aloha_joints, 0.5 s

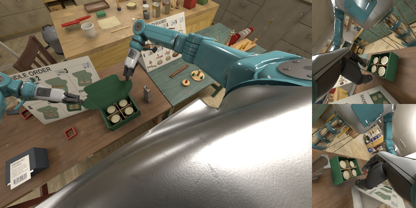R joints 66 28 -65 53 118 -89 -113, 490 -141 205, 5 35 -93, -60 76 26, 21, tips 15 21 124, 16 71 126, 6 44 74. L joints 60 24 -51 53 106 -94 -111, 490 138 206, 5 -35 -93, 60 76 -26, 19, tips 15 -23 124, 15 -70 126, 6 -44 74. Torso joints 462. Base. Camera 79 -36 649, 38 -26 -89, -56 -83 0
[1.054, 0.426, -0.885, 0.934, 1.857, -1.649, -1.929, 0.19, 0.015, -0.023, 0.124, 0.015, -0.070, 0.126, 0.006, -0.044, 0.074, 1.145, 0.482, -1.128, 0.929, 2.057, -1.554, -1.970, 0.22, 0.015, 0.021, 0.124, 0.016, 0.071, 0.126, 0.006, 0.044, 0.074, 0.462, 0.000, 0.000, 0.000]

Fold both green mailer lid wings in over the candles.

[1.019, 0.373, -0.892, 0.885, 1.830, -1.585, -1.951, 0.19, 0.015, -0.023, 0.124, 0.015, -0.070, 0.126, 0.006, -0.044, 0.074, 1.120, 0.429, -1.169, 0.876, 2.058, -1.486, -2.002, 0.18, 0.015, 0.024, 0.124, 0.016, 0.069, 0.125, 0.006, 0.043, 0.074, 0.462, 0.000, 0.000, 0.000]
